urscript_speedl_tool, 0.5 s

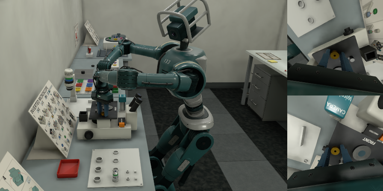R -210 687 1536, -1 100 -1, 66 0 -75, 33. L -197 686 1366, 1 100 1, -84 1 55, 33. Base. Camera 847, 1 39 92, 100 -3 0

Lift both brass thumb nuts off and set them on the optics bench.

speedl(in_tool([0.001, 0.000, 0.000, -0.01, 0.00, 2.00]), a=5) # right
rq_move(178) # right
speedl(in_tool([0.000, 0.000, 0.000, 0.01, 0.00, 2.01]), a=5) # left
rq_move(178) # left
set_base([0.000, 0.000, 0.000])
